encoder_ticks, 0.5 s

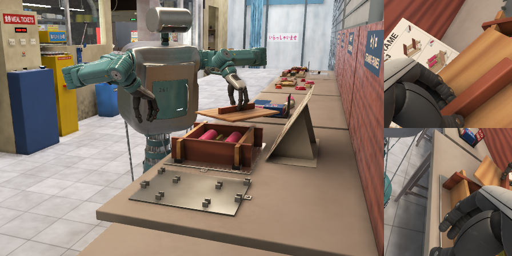R joints 88 59 -68 85 118 -91 -74, 492 -303 146, 0 0 -100, -19 98 0, 24, tips 15 27 124, 21 66 125, 4 66 125. L joints 107 29 -91 109 56 -88 88, 557 89 163, 4 0 -100, -99 -13 -4, 12, tips 16 -33 123, 22 -60 125, 4 -61 125. Torso joints 232. Base. Camera 1740 -884 456, -82 52 -25, 54 84 0
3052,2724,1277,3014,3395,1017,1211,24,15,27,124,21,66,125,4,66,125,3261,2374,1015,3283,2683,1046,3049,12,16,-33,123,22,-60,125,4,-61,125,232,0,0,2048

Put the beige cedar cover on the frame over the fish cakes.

3052,2725,1277,3016,3396,1017,1210,24,15,27,124,21,66,125,4,66,125,3253,2086,1011,2925,2676,943,3201,0,18,-56,114,20,-44,119,4,-54,121,232,0,0,2048
